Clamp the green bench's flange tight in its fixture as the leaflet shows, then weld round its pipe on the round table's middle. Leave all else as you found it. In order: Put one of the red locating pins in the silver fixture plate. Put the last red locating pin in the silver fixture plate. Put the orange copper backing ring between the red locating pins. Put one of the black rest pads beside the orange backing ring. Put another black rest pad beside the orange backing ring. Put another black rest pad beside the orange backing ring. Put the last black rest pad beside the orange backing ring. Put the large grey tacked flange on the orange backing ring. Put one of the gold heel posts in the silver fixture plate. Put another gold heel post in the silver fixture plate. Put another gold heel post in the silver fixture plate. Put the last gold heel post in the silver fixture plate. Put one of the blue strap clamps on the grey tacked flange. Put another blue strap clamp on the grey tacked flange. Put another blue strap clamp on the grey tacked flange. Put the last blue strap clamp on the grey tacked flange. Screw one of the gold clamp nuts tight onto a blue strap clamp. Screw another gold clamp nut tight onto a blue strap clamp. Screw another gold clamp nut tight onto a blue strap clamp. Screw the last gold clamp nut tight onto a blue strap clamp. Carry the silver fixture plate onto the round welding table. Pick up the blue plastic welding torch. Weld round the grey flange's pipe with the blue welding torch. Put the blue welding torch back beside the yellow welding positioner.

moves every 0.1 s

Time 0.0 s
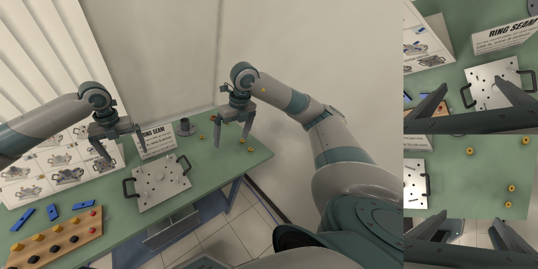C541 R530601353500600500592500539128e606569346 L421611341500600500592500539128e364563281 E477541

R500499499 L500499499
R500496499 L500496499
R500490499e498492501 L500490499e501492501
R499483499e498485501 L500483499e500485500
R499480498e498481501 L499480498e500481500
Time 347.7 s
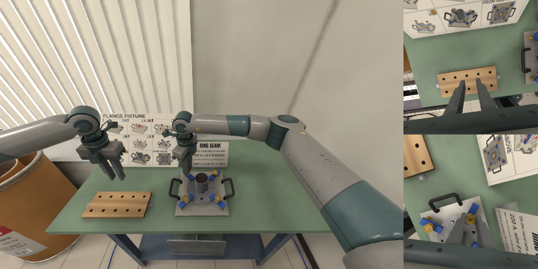C536 R482630356500600500542500591026e565561338 L414616334500600500600500500029e347560284 E500535

hold
R502499499
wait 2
R501500499
R501502499
R501504499
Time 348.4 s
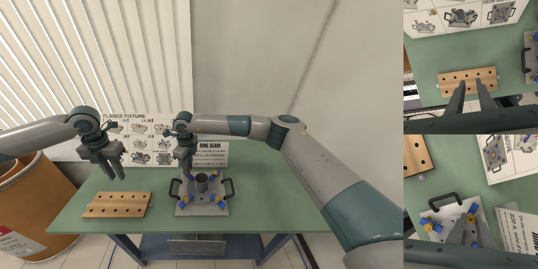C536 R482631356500600500542500591026e566562338 L414616334500600500600500500029e347560284 E500535

R501505499
R501506499
R501506499
R501506499
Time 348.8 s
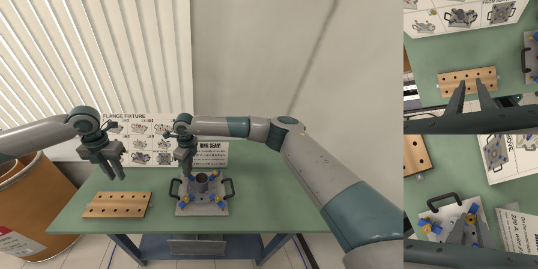C536 R482633356500600500542500591026e566563338 L414616334500600500600500500029e347560284 E500535

R501506499
R501505499
R501505499
R501504499
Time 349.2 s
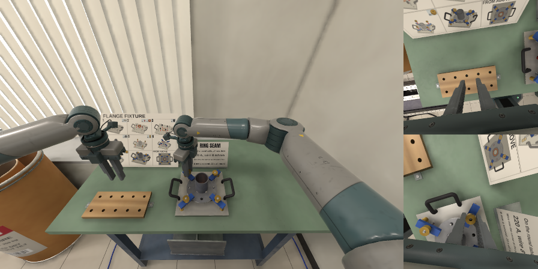C536 R482635356500600500542500591026e566564338 L414616334500600500600500500029e347560284 E500535

hold
hold
R501499499
hold
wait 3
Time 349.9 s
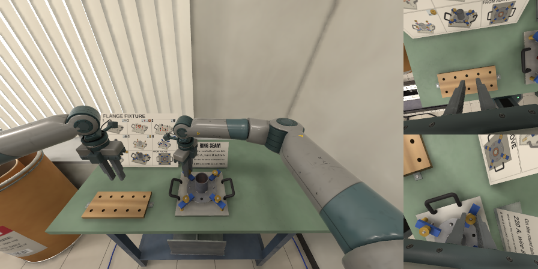C536 R482635356500600500542500591026e566564338 L414616334500600500600500500029e347560284 E500535

R501500499500523500500
R501501499500546500500
R501502499500565500500
R501502499500572500500
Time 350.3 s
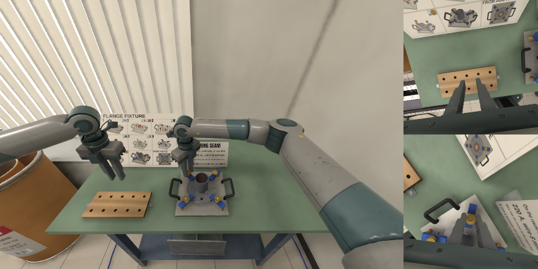C536 R482635356500600500572500570026e566565338 L414616334500600500600500500029e347560284 E500535

R501502499500574500500
R501502499500574500500
R501502499500575500500
R501502499500575500500
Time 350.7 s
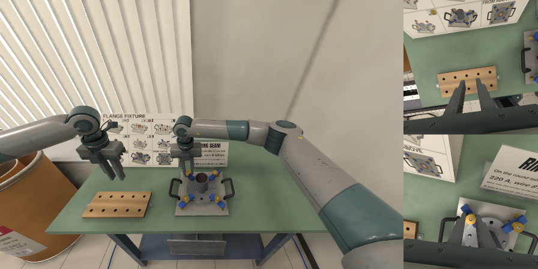C536 R482635357500600500600500496026e565567338 L414616334500600500600500500029e347560284 E500535

R501502499500575500500
R501502499500575500500
R501502499500575500500
R501502499500575500500
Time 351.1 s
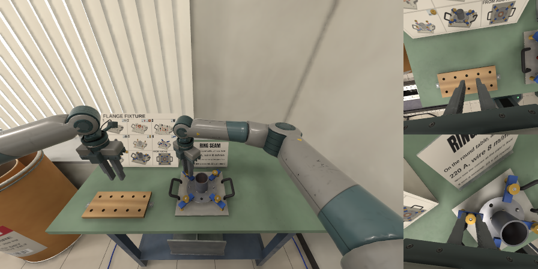C536 R483635357500600500565500424026e565568338 L414616334500600500600500500029e347560284 E500535

R500502499500575500500
R500502499500575500500
R500502499500575500500
R500502499501575500500
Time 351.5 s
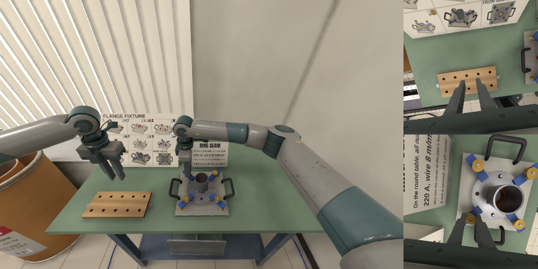C536 R482635356500600499489499401026e565571337 L414616334500600500600500500029e347560284 E500535

R500502499501575500500e497514498
R500502499501575500500
R501502499500575500500
R501502499500575500500
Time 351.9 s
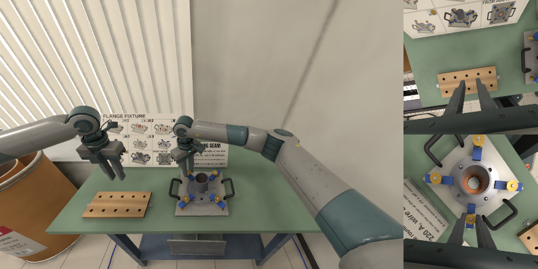C536 R482635356500600499420500440025e565574337 L414616334500600500600500500029e347560284 E500535

R501502499500575500500
R501502499500575500500
R501502499500575500500
R501502499500575500500
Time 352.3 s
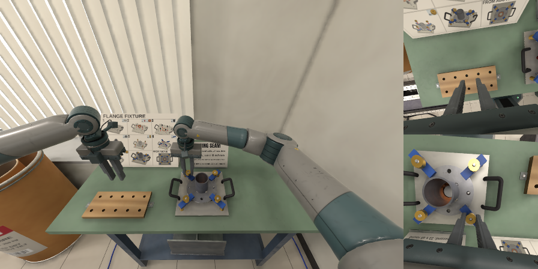C536 R483635356500600499402500518025e565578336 L414616334500600500600500500029e347560284 E500535

R501502499500575500500
R501502499500575500500
R501502499500575500500
R501502499500571500500
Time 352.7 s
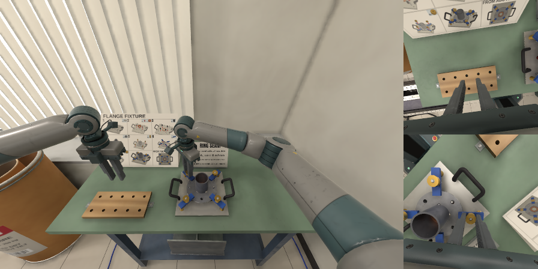C536 R483635356499600500446500584025e564582335 L414616334500600500600500500029e347560284 E500535

R501502499500552500500
R501502499500530500500
hold
hold
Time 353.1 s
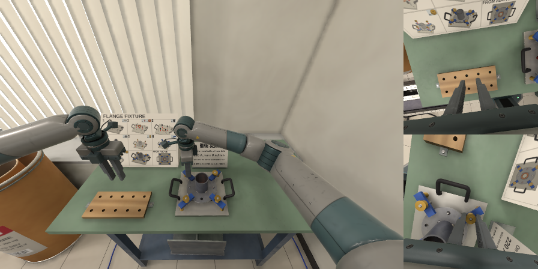C536 R482636356499600500489500599025e564585335 L414616334500600500600500500029e347560284 E500535

hold
hold
R501499499
hold
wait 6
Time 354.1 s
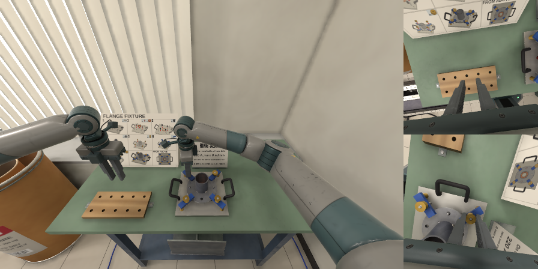C536 R483635356499600500490500599025e564585334 L414616334500600500600500500029e347560284 E500535

R501500499500477500514
R501502499500454500511
R501502499500435500500
R501501499500428500500
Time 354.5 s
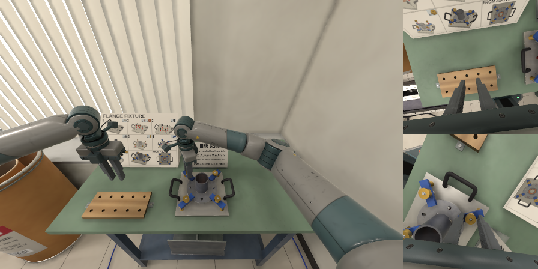C536 R483636356500600500454500589036e564583335 L414616334500600500600500500029e347560284 E500535

R501499499500426500500
R501498499500426500500
R500499499500426500500
R501499499500425500500
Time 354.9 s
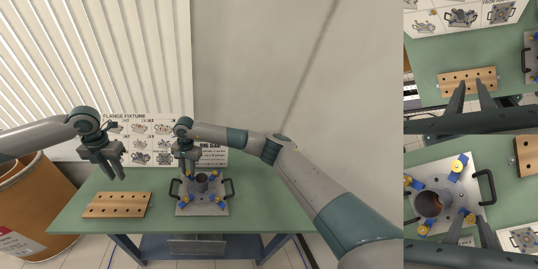C536 R483636356500600500404500528036e564578336 L414616334500600500600500500029e347560284 E500535

R501499499500425501500
R501499499500425501500
R501499499500425501500
R501499499500425500500
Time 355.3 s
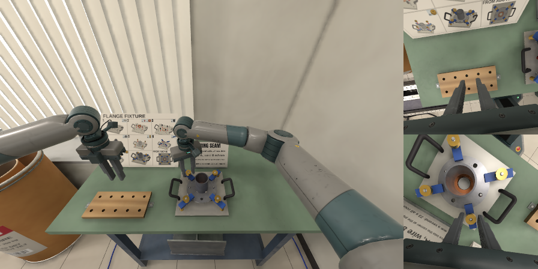C536 R482636356500600500414500448036e565574337 L414616334500600500600500500029e347560284 E500535

R501499499500425500500
R501499499500426500500
R501499499500426500500
R501499499500426500500
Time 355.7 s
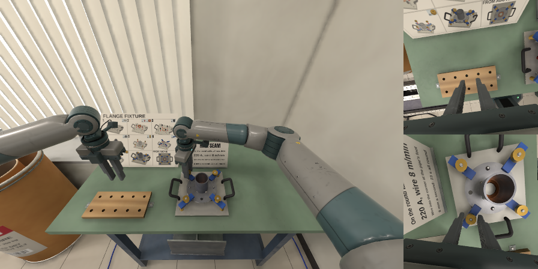C536 R482636356501600500480500402036e565571337 L414616334500600500600500500029e347560284 E500535

R501499499500425500500
R501499499500425500500
R501499499500425500500
R501499499499425500500
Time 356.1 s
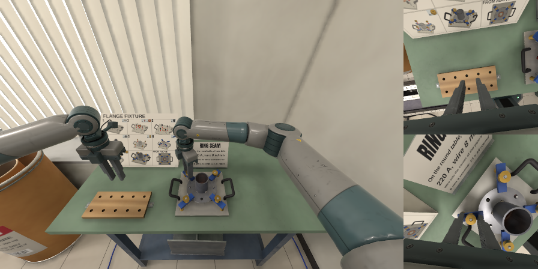C536 R482636356501600501558500418036e565568337 L414616334500600500600500500029e347560284 E500535

R501499499499425500500
R501499499500425500500
R501498499500425500500
R501499499500426500500
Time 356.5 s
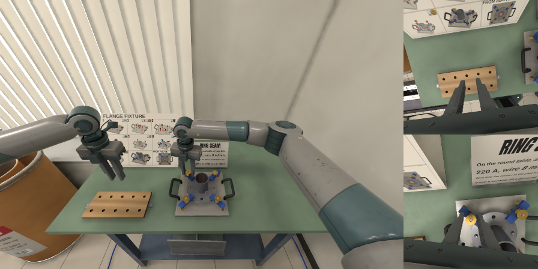C536 R482636356500600500599500487036e566566338 L414616334500600500600500500029e347560284 E500535

R501499499500426500500
R501499499500426500495
R501499499500425500500
R501499499500429500500
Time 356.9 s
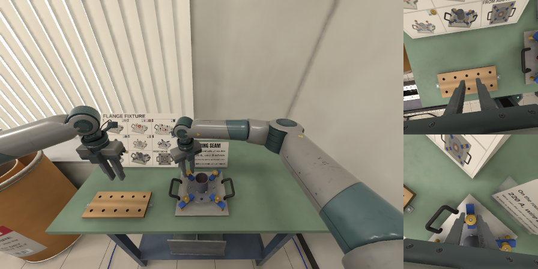C536 R482636356500600500577500564031e566565338 L414616334500600500600500500029e347560284 E500535

R501499499500448500500
R501499499500470500500
hold
hold
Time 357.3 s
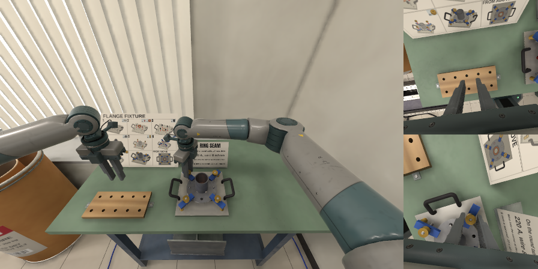C536 R482636356500600500541500591031e566564338 L414616334500600500600500500029e347560284 E500535

hold
hold
R501499499500523500485
R501499499500546500500
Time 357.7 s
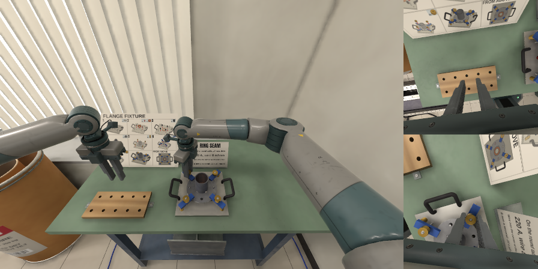C536 R482636356500600500544500590027e566564338 L414616334500600500600500500029e347560284 E500535

R501499499500565500500
R501499499500572500500
R501499499500574500500
R501499499500575500500
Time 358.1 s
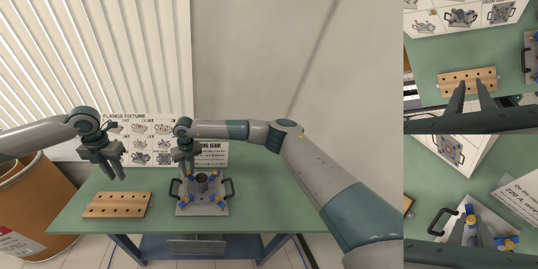C536 R482636356500600500593500537027e566565338 L414616334500600500600500500029e347560284 E500535

R501499499500575500500
R501499499500575500500e498511499
R501499499500575500500
R501499499500575500500
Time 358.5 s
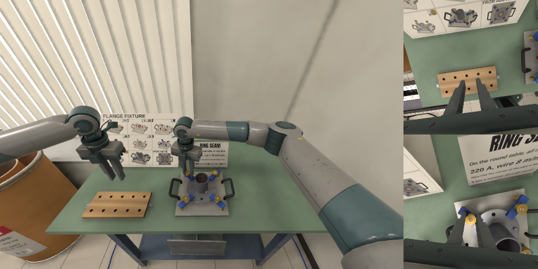C536 R483636356500600500590500457027e566568338 L414616334500600500600500500029e347560284 E500535

R501499499500575500500
R501499499500575500500
R501499499500575500500
R501499499500574500500
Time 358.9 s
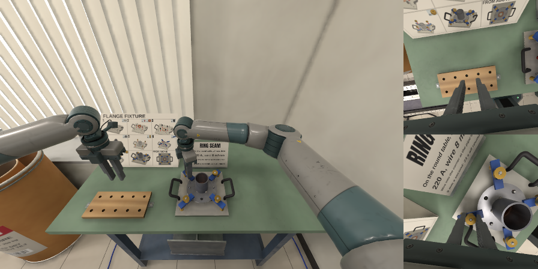C536 R483636356500600500530500405027e566570337 L414616334500600500600500500029e347560284 E500535

R501499499500574500500
R501499499500575500500
R501499499500575500500
R501499499500575500500
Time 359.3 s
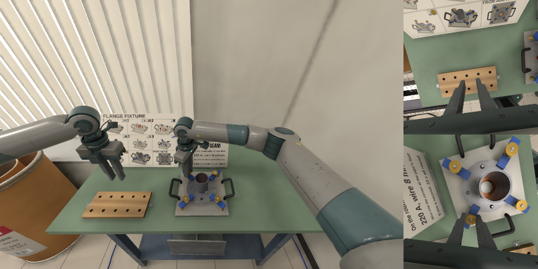C536 R483636356500600500450500413027e566573337 L414616334500600500600500500029e347560284 E500535

R501499499500575500500
R501499499500575500500
R501499499500575500500
R501499499500575500500
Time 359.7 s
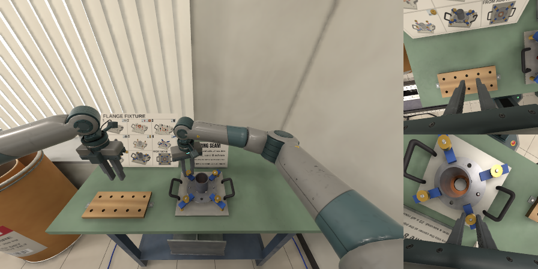C536 R483636356500600500403500477026e565576336 L414616334500600500600500500029e347560284 E500535

R501499499500575500500
R501499499500575500500
R501499499500575500500
R501499499500575500500
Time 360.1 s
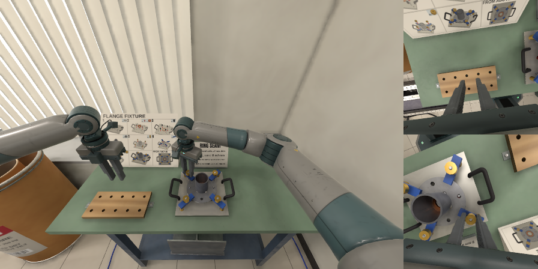C536 R483637356500600500417500556026e565579336 L414616334500600500600500500029e347560284 E500535

R501499499500574500500
R501499499500571500500
R501499499500552500500
hold
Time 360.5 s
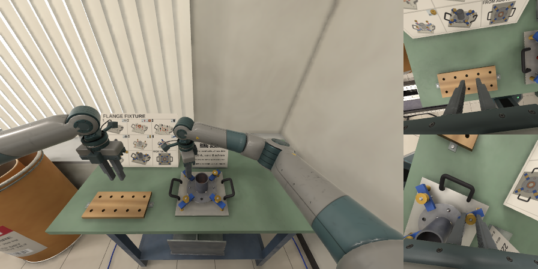C536 R483637356500600500479500598026e564583335 L414616334500600500600500500029e347560284 E500535

hold
hold
R501499499500501500500
hold
hold
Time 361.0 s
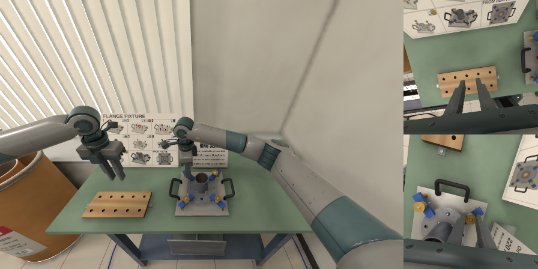C536 R482637356500600500489500599026e564584335 L414616334500600500600500500029e347560284 E500535

R501499499500477500515
R501499499500454500509
R501499499500435500500
R501498499500429501500
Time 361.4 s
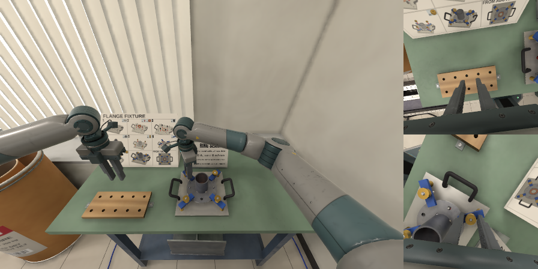C536 R482637356500600500454500589035e564582335 L414616334500600500600500500029e347560284 E500535

R501498499500427501500
R501499499500426501500
R501499499500425500500
R501499499500425500500
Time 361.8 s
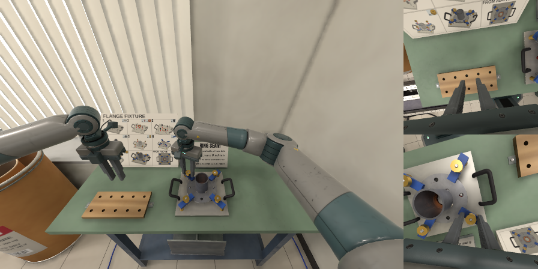C536 R482637356500600500404500528035e565577336 L414616334500600500600500500029e347560284 E500535

R501499499500425500500
R501499499500425500500
R501499499500425501500
R501499499500425500500
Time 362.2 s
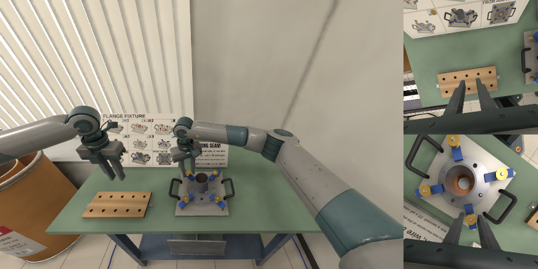C536 R483637356501600500414500448035e565574337 L414616334500600500600500500029e347560284 E500535

R501498499500425501500
R501498499500425500500
R501499499500425500500
R501499499500426500500
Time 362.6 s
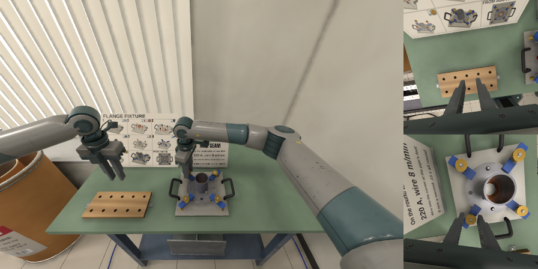C536 R483636356501600500480500402035e565571337 L414616334500600500600500500029e347560284 E500535

R501499499500426500500
R501499499500426500500
R501499499500425500500
R501499499500425500500
